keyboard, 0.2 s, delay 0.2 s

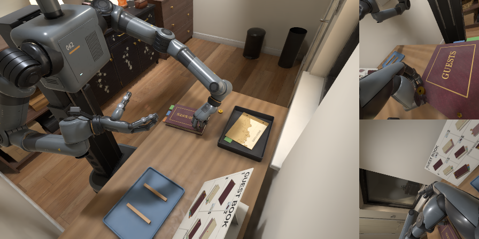R -150 449 480, 66 -21 72, 74 38 -56, 96, tips 17 -13 122, 29 106 123, 6 107 125, -18 107 121. L 70 762 665, 2 100 0, 84 -1 54, 29, tips 17 -25 123, 26 -72 125, 6 -71 125, -13 -41 64. Camera 812, -4 73 68, 100 5 0

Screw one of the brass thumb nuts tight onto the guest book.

R> d1 w1 L> a1 r1 w3 q22 z4 thumb 1 -4 0
